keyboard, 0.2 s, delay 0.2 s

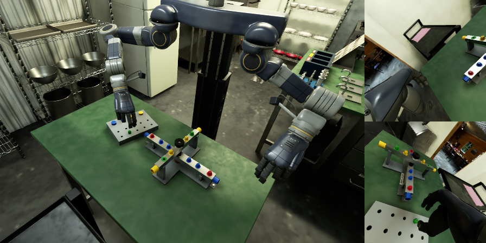R -194 577 672, 0 100 -1, 40 -1 -92, 34, tips 14 22 124, 24 71 125, 6 71 126, -10 40 66, -21 39 60. L 276 468 349, -1 100 0, 75 1 66, 37, tips 15 -21 125, 23 -72 125, 6 -73 125, -10 -40 66, -21 -39 60. Base. Camera 1527, 4 64 77, 100 -6 0

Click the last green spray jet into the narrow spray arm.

R> f6 x1
